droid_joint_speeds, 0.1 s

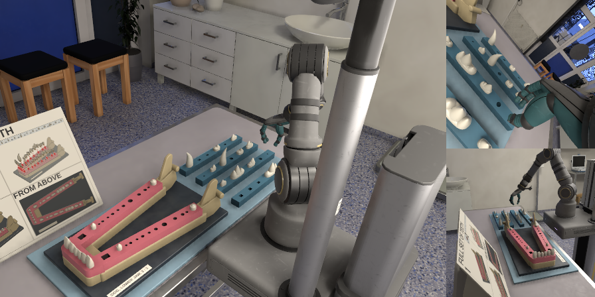R joints 43 22 -24 115 62 50 -114, 324 -307 910, 1 0 -100, 99 10 1, 23, tips 13 22 104, 20 57 105, 5 57 105. Torso joints 537. Base. Camera -247 708 1608, 51 -67 -54, -77 -64 7

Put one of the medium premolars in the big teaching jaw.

[0.22, 0.12, -0.04, 0.12, 0.20, -0.01, -0.27, 0.71, 0.000, 0.000, 0.000, 0.000, 0.000, 0.000, 0.000, 0.000, 0.000, 0.000, 0.000, 0.000, 0.00]
